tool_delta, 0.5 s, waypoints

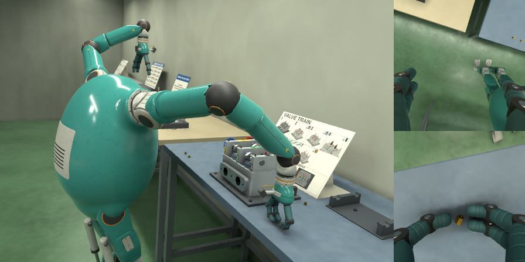R 304 537 975, 0 100 0, -27 0 96, 20, tips 0 -19 129, 12 18 131, -12 18 131. L -288 145 1840, 0 100 0, 61 0 -79, 126, tips 0 75 145, 12 -74 147, -12 -74 147. Base. Camera 1400, 2 24 97, 100 -7 0

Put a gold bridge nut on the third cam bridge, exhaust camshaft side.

R500500504500500500497t500503500i500497500m500497500 L501500500 B500500500
